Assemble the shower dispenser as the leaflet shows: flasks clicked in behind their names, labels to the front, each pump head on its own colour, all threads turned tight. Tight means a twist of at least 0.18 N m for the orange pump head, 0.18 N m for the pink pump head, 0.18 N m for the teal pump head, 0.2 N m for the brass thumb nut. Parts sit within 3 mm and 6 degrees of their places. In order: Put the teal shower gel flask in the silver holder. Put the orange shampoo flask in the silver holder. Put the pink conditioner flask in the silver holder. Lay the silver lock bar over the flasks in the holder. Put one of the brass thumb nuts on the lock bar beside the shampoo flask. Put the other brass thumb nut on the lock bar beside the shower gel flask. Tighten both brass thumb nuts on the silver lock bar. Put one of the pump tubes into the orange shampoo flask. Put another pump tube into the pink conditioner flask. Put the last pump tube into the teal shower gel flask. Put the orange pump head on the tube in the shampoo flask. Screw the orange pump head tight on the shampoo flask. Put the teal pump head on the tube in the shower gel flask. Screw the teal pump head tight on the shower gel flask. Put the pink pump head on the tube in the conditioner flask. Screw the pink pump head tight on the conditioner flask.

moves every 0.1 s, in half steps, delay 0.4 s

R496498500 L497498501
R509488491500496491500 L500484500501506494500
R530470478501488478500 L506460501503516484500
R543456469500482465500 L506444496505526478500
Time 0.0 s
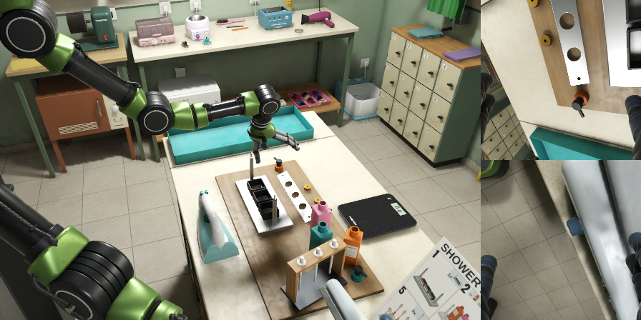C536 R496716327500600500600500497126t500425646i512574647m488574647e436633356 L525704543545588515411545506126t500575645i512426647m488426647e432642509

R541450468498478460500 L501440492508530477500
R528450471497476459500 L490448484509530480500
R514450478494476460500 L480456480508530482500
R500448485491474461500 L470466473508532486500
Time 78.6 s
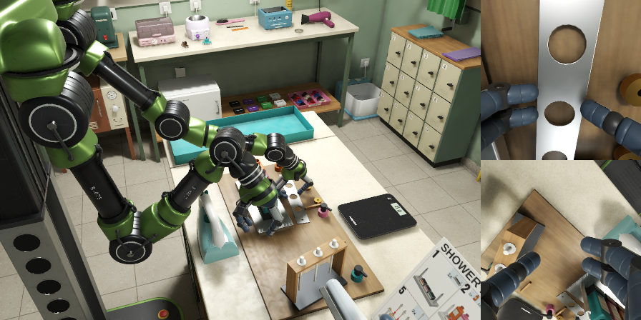C536 R506679429501600500409501541040t500471645i512528647m488528646e427682425 L540745532500600500599500516035t500526629i512473630m488473630e441660528

Lt500498500m500503500
hold
L498500502t500497499i500504499m500504499
L498498502
L498496502t500495498i500505498m500505498
L498490502
L498484502
L498476500t500493497i500506498m500506498
L498476500
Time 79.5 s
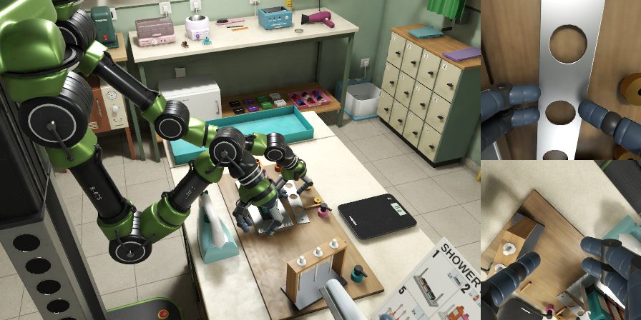C536 R506679429501600500409501541040t500471645i512528647m488528646e427682425 L540744532500600500599500516032t500524628i512474630m488474630e441660528

L498482500t500492497i500507498m500507498
hold
hold
hold
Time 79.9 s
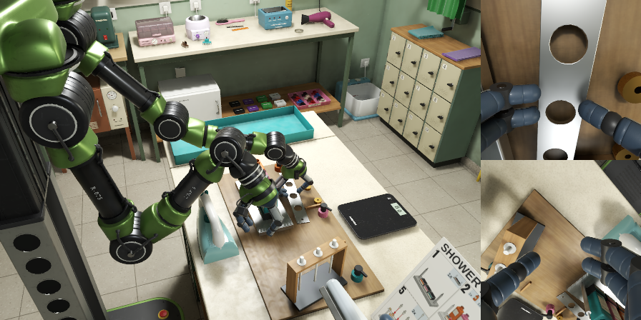C536 R507679429500600500409501541040t500471645i512528647m488528646e427682425 L540743532500600500599500516032t500524628i512474630m488474630e440661528

L498472502
L498444500
L494412499t500491496i500509497m500506498
L488392497i500511496
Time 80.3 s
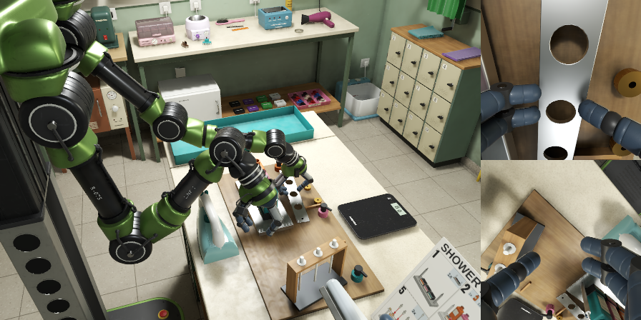C536 R506679429500600500409501541040t500471645i512528647m488528646e427682425 L540741532500600501599500516032t500524629i512475630m488475631e439661528

L475382494498498500500
L463380490498496500500
L445386481496492499500
L432394476496490499500
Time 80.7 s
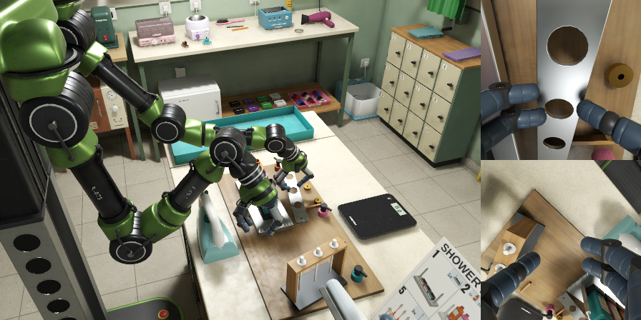C536 R507679429500600500409500541040t500471645i512528647m488528646e427682425 L540734532500600500599500516028t500522628i512473631m488481628e437663528

L416406473496488499500i500513495m500501500
L405420468494488501500t500492497i500511496
L399446467494488501500t500496499i500505499m500503500
L403472467494488501500t500502505i500500503m500500503
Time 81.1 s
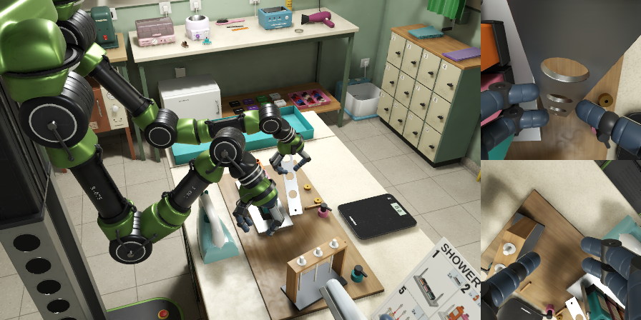C536 R507679429500600500409500541040t500471645i512528647m488528646e427682425 L535714530501600499598499518026t500522628i512473632m488483628e431668527

L431492478496490501500t500501505i500501503m500502503
Lt500499504i500502503m500503502
Lt500496501i500504501m500505500
Lt500495500i500505500m500505500
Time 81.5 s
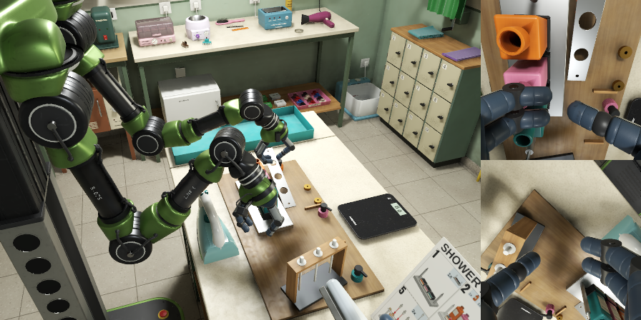C536 R506679429500600500409500541040t500471645i512528647m488528646e427682425 L520700525503600496597498525012t500514625i512485627m488484628e420673526

Lt500495500i500505500m500505500
Lt500495500i500505500m500505500
Lt500495500i500505500m500505500
Lt500501504i500499504m500499504
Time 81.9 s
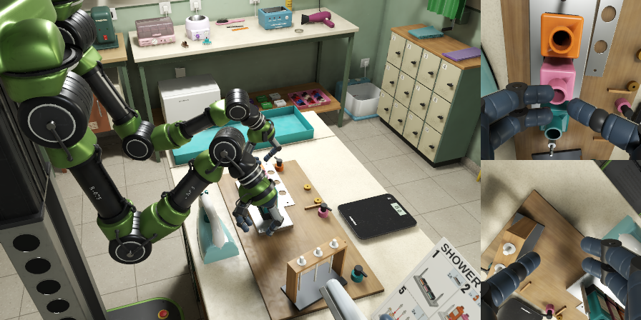C536 R506679429501600500409501541040t500471645i512528647m488528646e427682425 L512699522503600495596499529009t500513630i512486631m488487631e414676525

Lt500519514i500481514m500481514
Lt500547519i500455518m500455518
Lt500558512i500445512m500446513
Lt500549502i500453502m500452502
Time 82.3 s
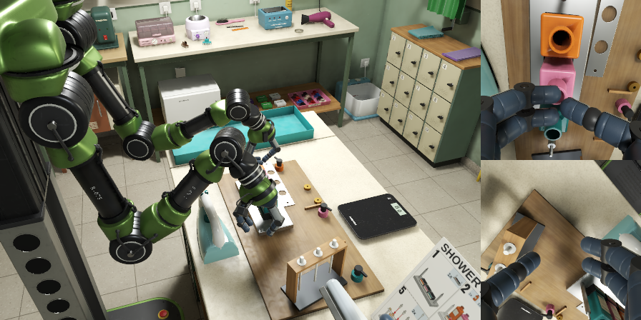C536 R507679429501600500409501541040t500471645i512528647m488528646e427682425 L512699522502600495596499529000t500507630i512492631m488493631e414676525

Lt500527496
Lt500511497i500488497
Lm500496498
Lt500500499i500500499m500500499
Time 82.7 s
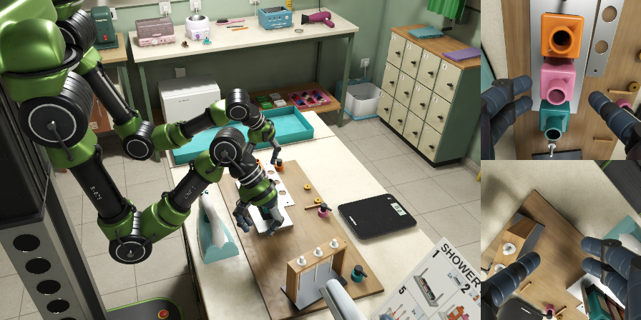C536 R506679429500600500409501541040t500471645i512528647m488528646e427682425 L512699522502600495596499529077t500548649i512453650m488454650e414676525

L510490500498498500500t500490500i500509500m500509500
L526478502495496497500t500489500i500511500m500511500
L558478505489494495500t500489499i500510499m500511499
L590492508485490494500t500490499i500510499m500510499
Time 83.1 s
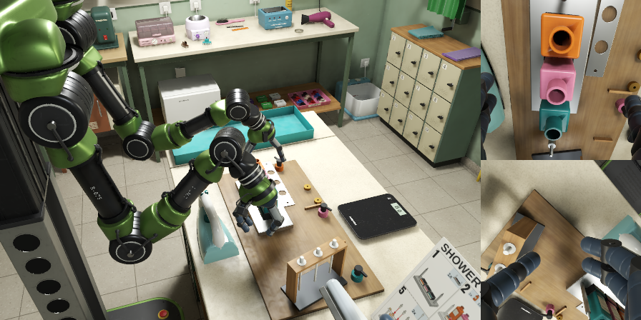C536 R506679429501600500409501541040t500471645i512528647m488528646e427682425 L512699522502600495596499529126t500575646i512427647m488427647e414676525

L613512509481488494500t500489500i500510500m500511500
L619528509479486491500t500488500i500512500m500512500
L607552508481486492500t500488500i500512500m500512500
L589576506483488492500t500488500i500511500m500512500
